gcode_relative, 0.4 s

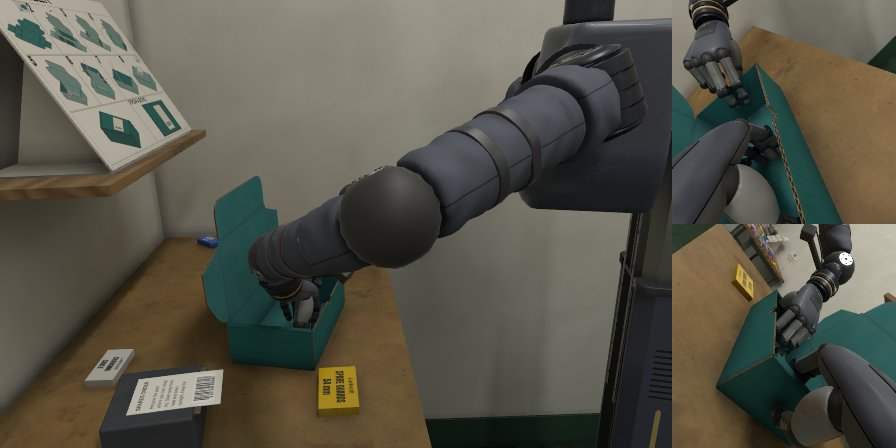R 511 20 42, 33 36 -87, -5 93 37, 5, tips 15 39 122, 23 57 123, 7 60 123, -10 43 56, -22 42 51. L 473 180 17, 1 -1 -100, -11 99 -1, 71, tips 16 -2 124, 21 -87 125, 4 -89 125, -12 -90 122, -28 -92 108. Base. Camera 174 928 487, 29 -91 -31, -96 -29 -4

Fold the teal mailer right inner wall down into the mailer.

T1 G91 G1 X0.7 Y-1.1 Z1.5 A-6.6 B12.0 C2.8 S0.2
T1 M100 (thumb) -1.2 -13.5 5.1
T1 M100 (index) 1.2 5.4 2.1
T1 M100 (middle) 0.6 4.1 2.0
T2 G91 G1 X0.0 Y0.0 Z0.0 A0.0 B0.0 C0.0 S68.6
